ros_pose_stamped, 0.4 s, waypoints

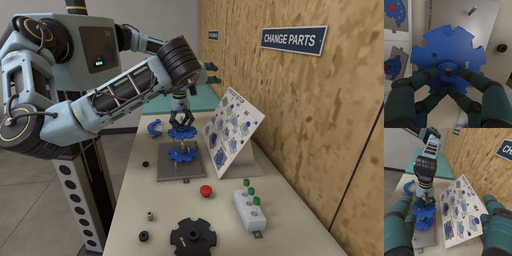R 478 -116 1247, -1 93 -36, 96 12 27, 112, tips 19 -66 131, 19 66 131, -19 66 131, -19 -66 131. L 383 72 1003, 1 2 -100, -90 -43 -1, 29, tips 19 22 130, 19 -23 131, -19 -6 131, -19 5 131. Base. Camera 571 -699 1378, -16 88 -44, 98 17 -1
right_pose: {position: {x: 0.4778, y: -0.1163, z: 1.2473}, orientation: {x: -0.487, y: -0.664, z: -0.453, w: 0.341}}
right_gripper: {position: 0.1117}
right_thumb: {thumb_x: 0.0186, thumb_y: -0.0658, thumb_z: 0.1312}
right_index: {index_x: 0.0186, index_y: 0.0657, index_z: 0.1312}
right_middle: {middle_x: -0.0186, middle_y: 0.0657, middle_z: 0.1312}
right_ring: {ring_x: -0.0186, ring_y: -0.0657, ring_z: 0.1312}
left_pose: {position: {x: 0.3835, y: 0.0715, z: 1.0031}, orientation: {x: -0.846, y: 0.534, z: 0.000, w: 0.009}}
left_gripper: {position: 0.0288}
left_thumb: {thumb_x: 0.0186, thumb_y: 0.0224, thumb_z: 0.1303}
left_index: {index_x: 0.0186, index_y: -0.0225, index_z: 0.1308}
left_middle: {middle_x: -0.0186, middle_y: -0.0061, middle_z: 0.1310}
left_ring: {ring_x: -0.0186, ring_y: 0.0048, ring_z: 0.1308}
base: {forward: 0.0000, left: 0.0000, turn_left: 0.000}

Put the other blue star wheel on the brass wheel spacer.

right_pose: {position: {x: 0.4774, y: -0.1158, z: 1.2476}, orientation: {x: -0.487, y: -0.664, z: -0.453, w: 0.341}}
left_pose: {position: {x: 0.3872, y: 0.0507, z: 0.9857}, orientation: {x: -0.805, y: 0.593, z: -0.004, w: 0.007}}
left_gripper: {position: 0.0140}
left_thumb: {thumb_x: 0.0186, thumb_y: 0.0143, thumb_z: 0.1280}
left_index: {index_x: 0.0186, index_y: -0.0085, index_z: 0.1261}
left_middle: {middle_x: -0.0186, middle_y: 0.0083, middle_z: 0.1233}
left_ring: {ring_x: -0.0186, ring_y: -0.0107, ring_z: 0.1229}
base: {forward: 0.0004, left: 0.0007, turn_left: 0.000}
